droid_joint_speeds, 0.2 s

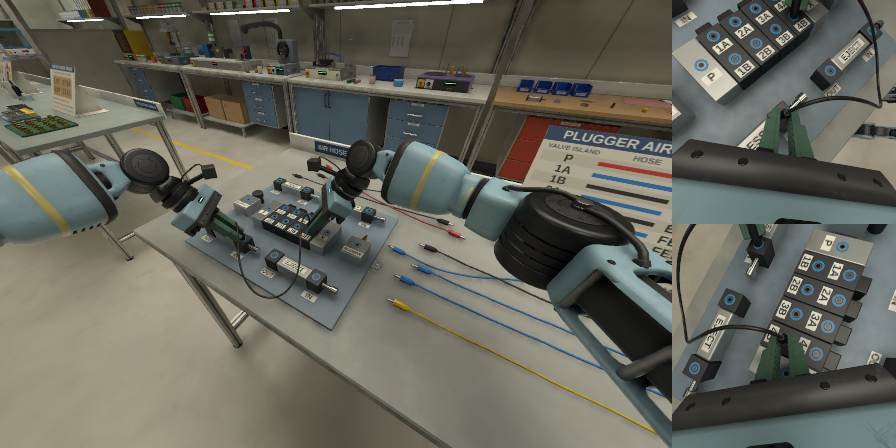R joints 117 8 -89 53 117 -66 -55, 632 50 61, -4 59 -80, 100 6 0, 12. L joints 122 48 -97 77 126 -67 -66, 607 232 60, 5 -60 -80, -100 -6 -1, 12. Torso joints 367. Base. Head -1 41. Camera 209 -2 427, 76 -1 -65, -1 -100 0

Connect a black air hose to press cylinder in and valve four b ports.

[-0.02, -0.01, 0.00, -0.03, 0.00, 0.00, -0.02, 1.00, 0.06, -0.02, -0.12, -0.02, 0.08, 0.05, -0.05, 1.00, 0.005, 0.000, 0.000, 0.00, 0.00, 0.00]
